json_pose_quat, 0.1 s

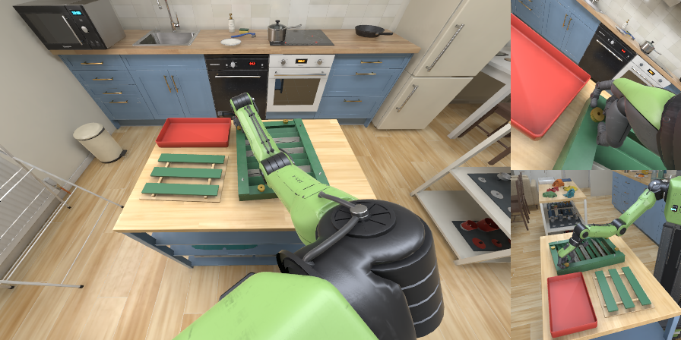R 701 -366 52, 0 0 -100, 87 -50 0, 9, tips 2 30 106, 31 64 108, 7 44 74, -10 41 67. Base. Head -35 52. Camera 112 -44 585, 51 -35 -79, -57 -82 0
{"arm": {"position": [0.701, -0.366, 0.052], "rotation": [0.000, 0.865, 0.502, 0.000], "gripper": 0.009, "thumb": [0.002, 0.030, 0.106], "index": [0.031, 0.064, 0.108], "middle": [0.007, 0.044, 0.074], "ring": [-0.010, 0.041, 0.067]}, "base": [0.000, 0.000, 0.000], "head": [-0.609, 0.906]}

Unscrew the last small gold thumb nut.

{"arm": {"position": [0.701, -0.365, 0.052], "gripper": 0.015, "thumb": [0.013, 0.026, 0.106], "index": [0.023, 0.069, 0.108], "ring": [-0.010, 0.041, 0.066]}, "head": [-0.608, 0.906]}
